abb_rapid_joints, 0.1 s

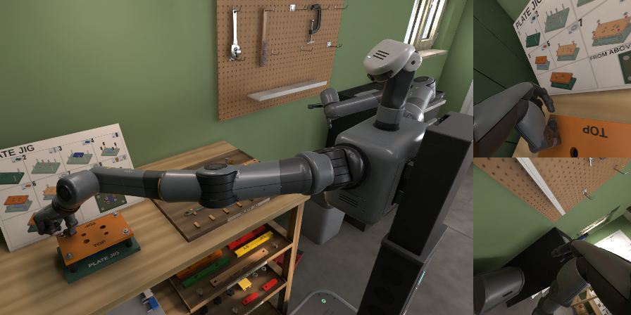R joints 44 104 -56 133 44 -98 105, 474 -470 140, -5 -36 -93, 49 -82 29, 96, tips 17 -13 122, 29 106 123, 6 107 125, -18 107 121. L joints 55 83 -68 46 93 -41 14, 575 769 76, 3 5 -100, -82 -57 -5, 7, tips 18 -30 108, 25 -62 108, 6 -44 74, -13 -41 66. Torso joints 625. Base. Camera -226 828 687, 64 -59 -49, -67 -74 1
T_ROB_R: MoveAbsJ [44.4,104.1,-56.5,133.0,43.9,-98.0,104.7], vmax, fine, tool0;
T_ROB_R: g_MoveTo 96.0;
T_ROB_R: Set_thumb [16.9,-12.8,121.9];
T_ROB_R: Set_index [29.1,106.0,123.5];
T_ROB_R: Set_middle [5.6,107.0,124.6];
T_ROB_R: Set_ring [-18.0,106.8,121.1];
T_ROB_L: MoveAbsJ [55.3,83.5,-68.3,46.2,93.2,-41.2,13.9], vmax, fine, tool0;
T_ROB_L: g_MoveTo 7.0;
T_ROB_L: Set_thumb [17.8,-29.6,107.5];
T_ROB_L: Set_index [25.3,-62.0,108.3];
T_ROB_L: Set_middle [5.6,-44.1,74.5];
T_ROB_L: Set_ring [-13.1,-40.6,66.2];
Set_torso [625.2];
Set_base [0.0,0.0,0.0];

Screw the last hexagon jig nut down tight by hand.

T_ROB_R: MoveAbsJ [44.5,103.7,-56.4,133.0,43.8,-98.5,104.6], vmax, fine, tool0;
T_ROB_R: Set_thumb [16.8,-12.7,121.9];
T_ROB_R: Set_index [29.1,105.9,123.5];
T_ROB_L: MoveAbsJ [57.3,78.3,-66.2,35.7,95.8,-43.6,6.0], vmax, fine, tool0;
T_ROB_L: g_MoveTo 0.9;
T_ROB_L: Set_thumb [17.8,-34.6,105.5];
T_ROB_L: Set_index [24.3,-56.0,106.3];
T_ROB_L: Set_middle [5.6,-44.1,72.5];
T_ROB_L: Set_ring [-13.2,-40.6,64.2];
Set_base [-0.1,0.0,0.0];
